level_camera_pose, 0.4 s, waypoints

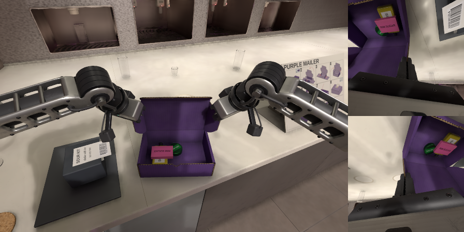R 141 320 405, -21 84 50, -88 7 -47, 2. L -124 323 397, 15 83 54, -94 -5 34, 2. Base. Head -1 38. Camera 509, 0 62 79, 100 0 0
R535580351479584550412507453002 L469581349515583554406495534002 B500500500 E500500

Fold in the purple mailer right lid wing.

R532581349491581557402503481000 L472581348503582558400497509000
